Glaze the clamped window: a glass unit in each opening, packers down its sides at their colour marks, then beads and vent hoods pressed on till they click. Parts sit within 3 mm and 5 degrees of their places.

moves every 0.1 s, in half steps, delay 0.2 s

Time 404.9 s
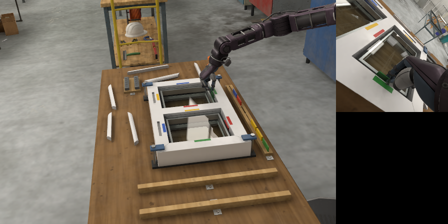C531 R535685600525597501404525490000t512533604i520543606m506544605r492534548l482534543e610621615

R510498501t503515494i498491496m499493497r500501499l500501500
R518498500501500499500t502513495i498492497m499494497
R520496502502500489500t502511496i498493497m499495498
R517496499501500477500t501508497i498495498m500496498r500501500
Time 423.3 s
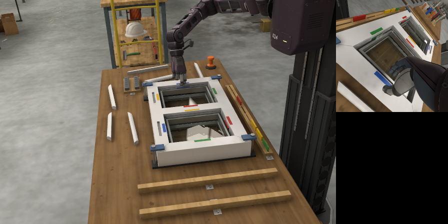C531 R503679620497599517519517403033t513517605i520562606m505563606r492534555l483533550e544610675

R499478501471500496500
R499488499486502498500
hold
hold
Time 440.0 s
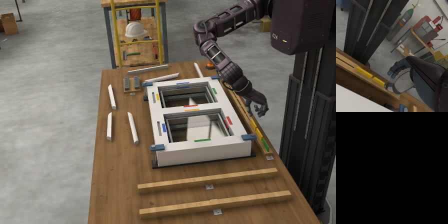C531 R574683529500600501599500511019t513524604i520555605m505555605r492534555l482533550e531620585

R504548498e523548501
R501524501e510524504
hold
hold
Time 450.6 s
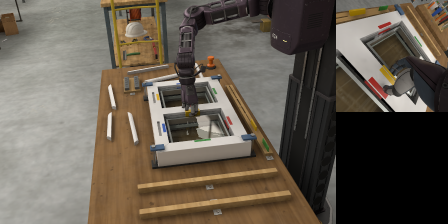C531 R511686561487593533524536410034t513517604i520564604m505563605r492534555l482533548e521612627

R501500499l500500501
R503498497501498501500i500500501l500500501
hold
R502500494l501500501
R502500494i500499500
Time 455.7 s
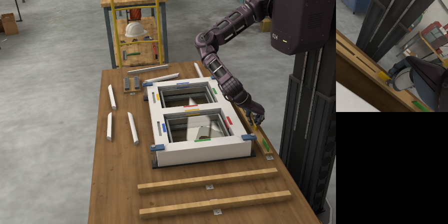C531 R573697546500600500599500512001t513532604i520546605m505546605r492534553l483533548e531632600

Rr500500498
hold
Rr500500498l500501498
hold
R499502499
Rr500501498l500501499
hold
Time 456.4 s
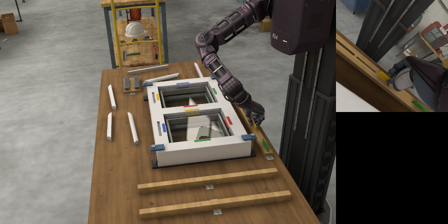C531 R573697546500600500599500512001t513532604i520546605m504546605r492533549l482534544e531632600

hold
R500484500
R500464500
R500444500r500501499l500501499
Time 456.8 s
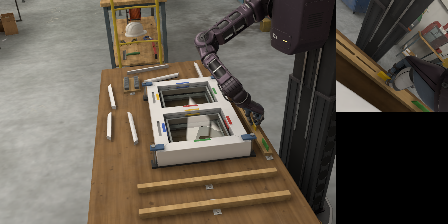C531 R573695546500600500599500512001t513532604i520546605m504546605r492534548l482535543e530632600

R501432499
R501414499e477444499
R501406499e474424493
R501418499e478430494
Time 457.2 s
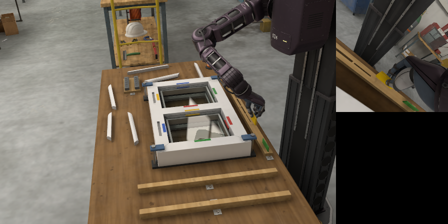C531 R573681546500600500599500512001t513532604i520546605m504546605r492535547l482536542e527625600

R503440500e487452497
R503468500
hold
hold
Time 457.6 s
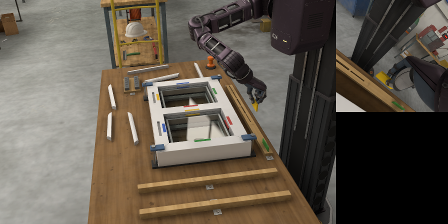C531 R573670546500600500599500512001t513532604i520546605m504546605r492535547l482536542e524614600

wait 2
B500501499
B503508492
B509521478
B516535463
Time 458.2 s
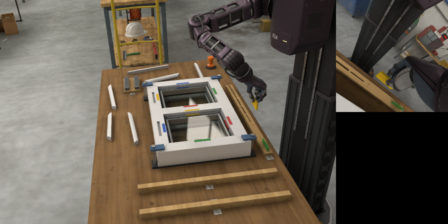C531 R572670546500600500599500512001t513532604i520546605m504546605r492535547l482536542e524614599

Ri498490496r499501500 B522546451
B525553444
B526554443
B524550447
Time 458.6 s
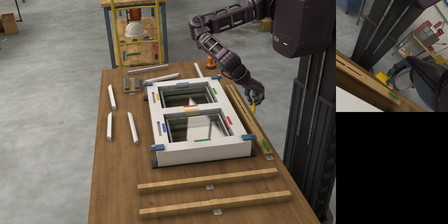C531 R568670536500600500600500501001t513532604i521546605m504546605r491536547l482536542e525614593

B519540457
B512526471
B505512487
hold
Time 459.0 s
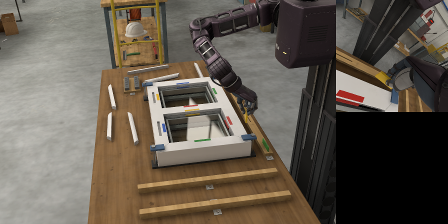C531 R558671523501600500599500487001t513532604i521545605m504546605r491536547l481536542e524614588

R505498507
hold
hold
hold
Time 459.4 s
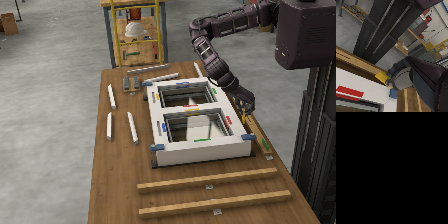C531 R558670524500600500599500486001t513532604i521545605m504546605r491536547l481536542e524614588

hold
hold
hold
R484500515500520500500
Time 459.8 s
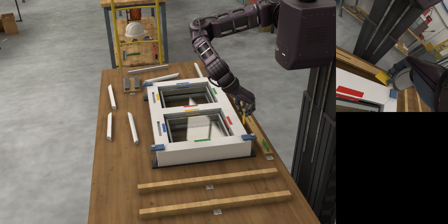C531 R558670524500600500599500486001t513532604i521545605m504546605r491536547l481536542e524614588

R466500532500540500500
R449500548500558500500
R442498556500566500500i496490495
R440498559500570500500e524486612
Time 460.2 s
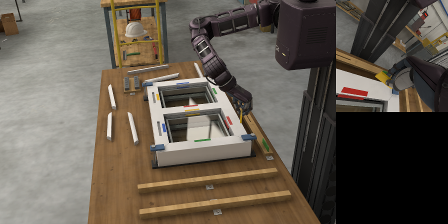C531 R554670527500600500595500469001t513532604i521545605m504546605r491536547l481536542e525614599

R440500559500570500500e529480606
R440500556501570501500i499490496
R438500558501572501500
R438500558501572501500
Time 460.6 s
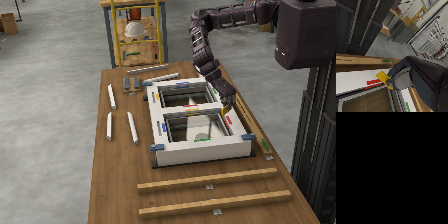C531 R541670539501600499570499429001t512532604i518546605m504545605r491536547l481536542e530611620

R438500558500570500500
R438498558500570500500
R438498558500570500500
R438500558501572501500
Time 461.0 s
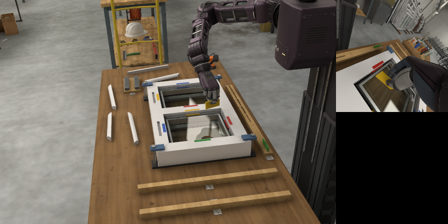C531 R529670551500600500529500404001t512532604i519546605m504545605r491536547l481536542e539609635

R440500556501570501500e537484543
R438500558501572501500
R438498558500572500500
R438500558500572500500
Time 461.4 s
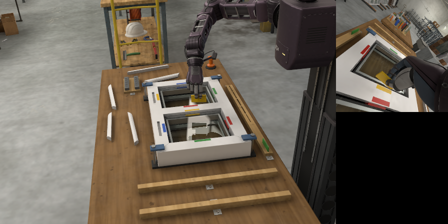C531 R516670563500600500480500402001t512532604i519546605m504545605r491536547l481536542e546606644

R438498558500572500500
R438498558501572501500
R438498558501572501500
R438500558501572501500
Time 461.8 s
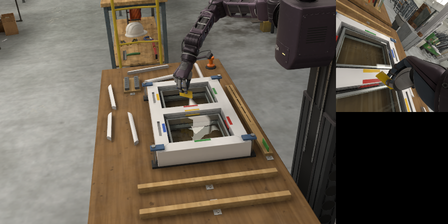C531 R502670576500600500431500427001t512532604i519546605m504545605r491536547l481536542e551607648

R440502556500570500500
R441516555500570500500e489514488
R445534550500564500500e485518484
R462548533501544501500
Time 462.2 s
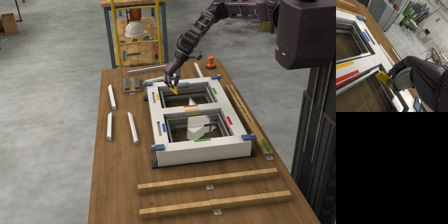C531 R490671588500600500405500467001t512532604i519546605m504545605r491536547l481536542e551610648

R482552514501522501500
R499536501
hold
R503500497
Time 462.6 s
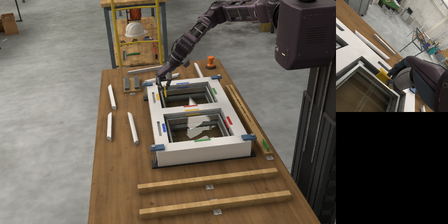C531 R484680593500600500401500488001t512532604i519546605m504545605r491536547l481536542e549614645

hold
hold
Rt501516494
hold
hold
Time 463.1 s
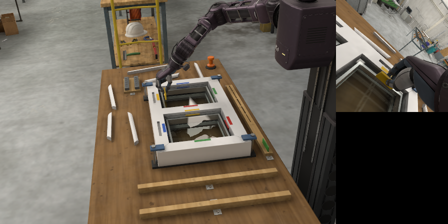C531 R484681593500600500401500488001t512532604i519546605m504545605r491536547l481536542e549614644

hold
R494500495501498508500
R484504494503498518500
R480510493503498521500
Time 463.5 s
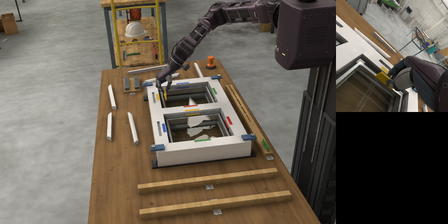C531 R484681593500600500401500488001t512532604i519545605m504545605r491536547l481536542e549615644

R481512494502498515500
R488512495501498508500
R496510499
R501510499
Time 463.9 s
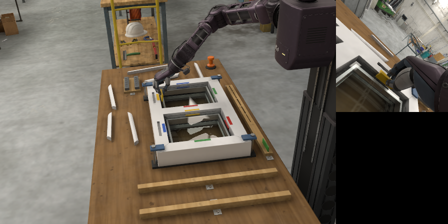C531 R480683592488599502402488486001t512532604i519545605m504545605r491536547l481536542e549618643

R501510499
R500508497501500496500
R497502497502500489500
R497500497503500487500
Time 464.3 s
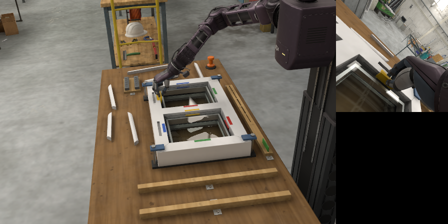C531 R479685592487599501402488486001t512532604i519545605m504545605r491536547l481536542e549619642

R497500497502500491500
R499500499499500504500
R503498500497500519500
R506498500496500531500
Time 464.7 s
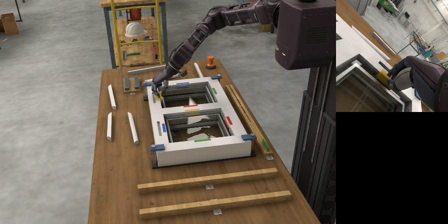C531 R479685592493600502401493486001t512532604i519545605m504545605r491536547l481536542e547618641

R504498498495500533500
R503498497496500523500
Re506504502
hold
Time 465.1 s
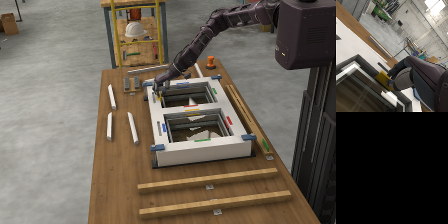C531 R479685592476597500404476486001t512532604i519545605m504545605r491536547l481536542e552622644

hold
R499500499
R499500499499500507500t502514495i498491496m501494497
R496498499498500517500t502512496i499493497m501495498
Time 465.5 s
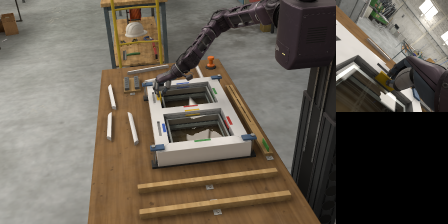C531 R479684592474596499404474486001t512532604i519545605m504545605r491536547l481536542e552622644

R494498498498500520500t501506498i499496499m500497499
R490500496t500501500i501500500m499500500
R487504497t500499500i500502500m499502500
R487506497t500499499i500505500m499505500
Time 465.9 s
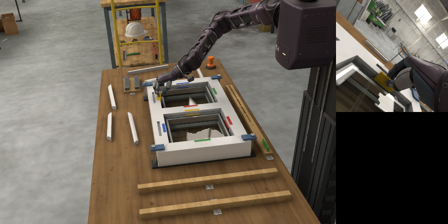C531 R479684592465594498407465487003t512529605i519545605m505545605r491536547l481536542e554625644

R489508498t500504499i500502500m499502500
R489506498t500504499i500503500m499503500
R491504498t501498498i500510500m500510500r500500501l500499501
R490504496t501498498i500511500m501511500r500498505l501498503
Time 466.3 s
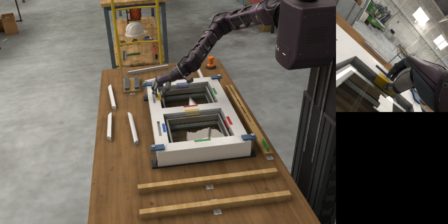C531 R477685591464593498408464487015t511521606i519548605m504548605r491536547l481536542e553625643

R491506498t502497498i500511500m501511500l501498503
R497506497r500499503l501499505
R501504499t501500499r500500502
Rt501501500
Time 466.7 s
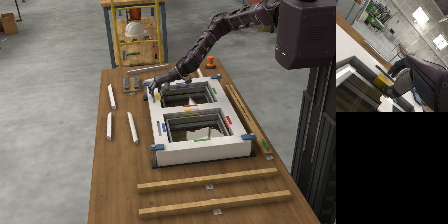C531 R476686591464593498408464487033t512514604i519560605m505560605r491534551l482533545e553626643

Rt501501500r500500502
Rt501501501l500500501
Rr500500502l500500501
Rt501502501
hold
R501500499
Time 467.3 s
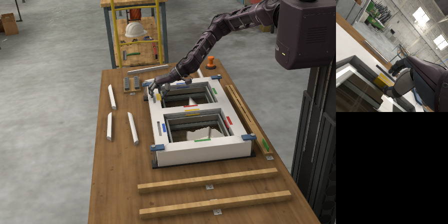C531 R476686591464593498408464487034t513516605i519562605m505562605r491534555l482533550e553626643

Rt500501500l500499501
R504500498t500501500
hold
R507500498
R508498499
R511494499
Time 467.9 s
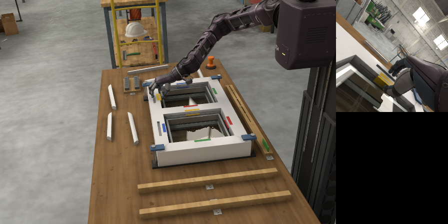C531 R477686591464593498408464487032t513517604i519562605m505562605r491534555l482532550e553626643

R508480499501500493500
R504464498500500482500
R499454499501500466500e473440503
R496454499503498454500
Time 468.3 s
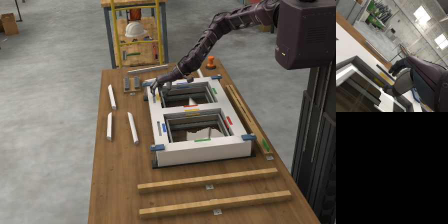C531 R478682592472596499405472487032t513517604i519562605m505562605r491534555l482532550e553623645

R494462498504498456500
R498472496502498464500
R501484496500500479500
hold
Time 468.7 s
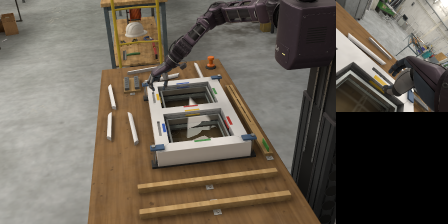C531 R478675592496600500401496485032t513517604i519562605m505562605r491534555l482532550e547612643

hold
R501498499
hold
B498499504
B494497514
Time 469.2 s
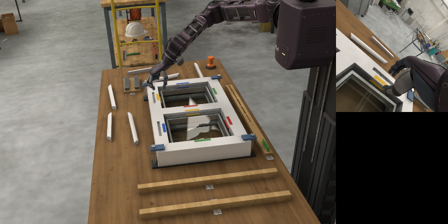C531 R478675591500600500401500485032t513517604i519562605m505562605r491534555l482532550e546611642

B488493528
B481489543
B475485556
B471482567
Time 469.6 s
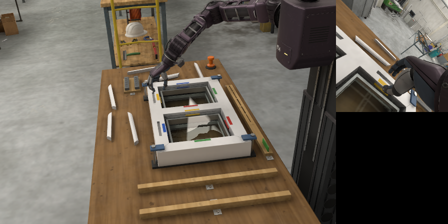C531 R480675582500600500403500477032t513517604i519562605m505562605r491534555l482532550e544611640

B468480573
R501500499 B467479577
B467479577
B469480575
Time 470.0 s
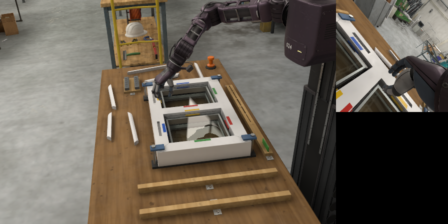C531 R487675565500600500409500460032t513517604i519562605m505562605r491534555l482532550e539611632

B471483567
B475485558
B480488546
B487492531
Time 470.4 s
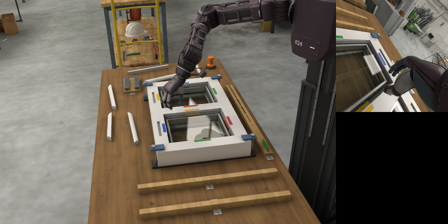C531 R499675546500600500419500441032t513517604i519562605m505562605r491534555l482532550e535611623

B493496515
hold
hold
hold
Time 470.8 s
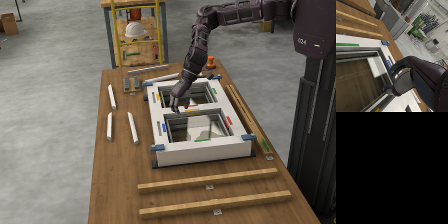C531 R501675543500600500422500438032t513517604i519562605m505562605r491534555l482532550e534611620

hold
hold
R524498492500480500500t499505500i500496500m501495500
R546498482500458500500
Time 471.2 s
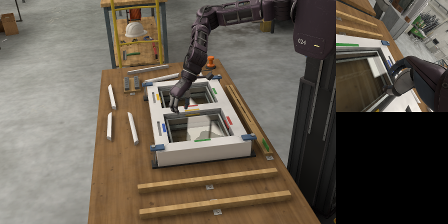C531 R501675543500600500422500437032t513517604i519562605m505562605r491534555l482532550e534611621

R565498475500440500500i500496500m500495500
R572498473500432500500t500503500i500496500m500497500
R575500470500428500500t501503499i500499500m500498499l501501499
R576500469500426500500t500502500i500498500m500499500l501500500
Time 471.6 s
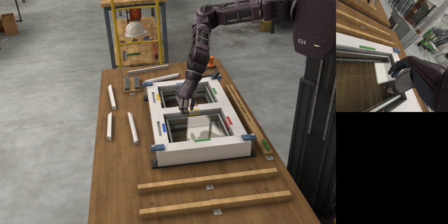C531 R514675538500600500454500411021t512522604i519556605m505556605r491534555l482532550e535610622

R576500471500426500500t500503499i500499500m500498499l500500499e492484476
R578498470500426500500t500498500i500501500m500501500l500500501
R576498471500426500500t500503500i500499500m500498500l500500499
R578500470500426500500t500498501i500501501m500501501l501500500
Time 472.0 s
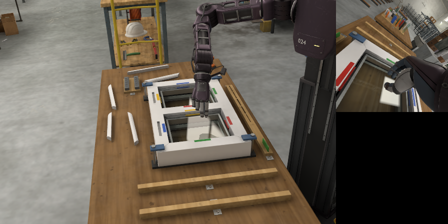C531 R529675532500600500503500400019t513524604i519556605m505555605r491534555l482533550e533607618

R576498469500426500500t500503500i500498500m500499500l500500499
R578500470500426500500t500499500i500499500m500501500l500500501
R578500470500426500500
R576500471500426500500
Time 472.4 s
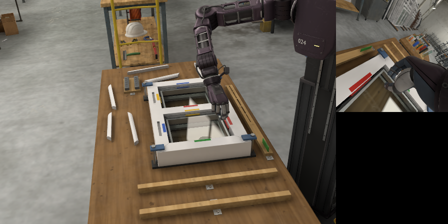C531 R541675527499600500545500411017t513525604i519555605m505555605r491534555l482533550e532610609

R576498471500426500500e503514428
R576498471500426500500e505510422
R578500470500426500500e511510416
R576500469500426500500e516512413
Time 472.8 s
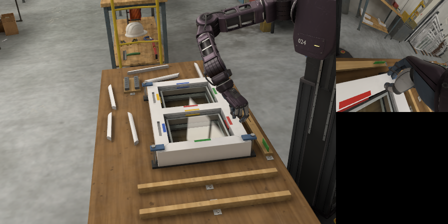C531 R558675521500600500586500449019t513524604i519555605m505556605r491534555l482533551e533613595

R578502470500426500500e523512408
R573510472500430500500e530516406
R565540475500438500500e536524414
R551570481500452500500e538526427
